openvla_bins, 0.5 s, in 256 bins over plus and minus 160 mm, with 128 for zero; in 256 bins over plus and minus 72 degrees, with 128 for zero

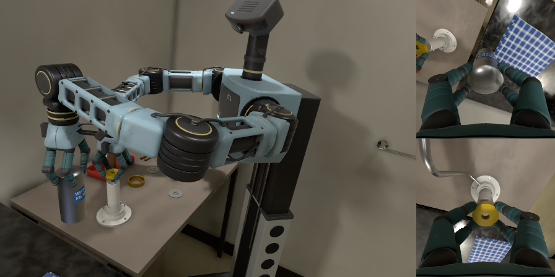R -306 107 875, -12 91 40, 98 17 -10, 28, tips 19 -22 130, 19 22 130, -19 21 130, -19 -21 130. L -324 84 637, -12 91 40, -1 41 -91, 38, tips 20 27 130, 19 -28 131, -19 -27 130, -19 27 131. Base. Camera 664, 12 -91 -40

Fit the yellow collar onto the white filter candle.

127 133 131 128 128 128 29 128 128 128 128 128 128 128 128 128 128 128 128 128 128 128 128 128 128 53 128 128 128 129 128 128 128 128 128 128 128 128 128 128 128
